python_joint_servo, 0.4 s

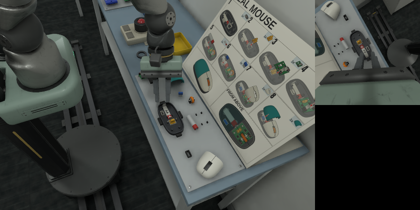R joints 43 22 21 131 -54 39 -42, 358 -241 55, -11 -38 -92, -90 43 -7, 20. Torso joints 487. Camera 188 -604 558, 23 55 -80, 92 -38 1
arm.servo_j([0.759, 0.376, 0.371, 2.278, -0.943, 0.685, -0.731])
arm.gripper.move(0.020)
torso.move(0.487)

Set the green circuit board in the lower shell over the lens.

arm.servo_j([0.616, 0.383, 0.387, 2.253, -0.746, 0.880, -0.246])
arm.gripper.move(0.028)
torso.move(0.486)
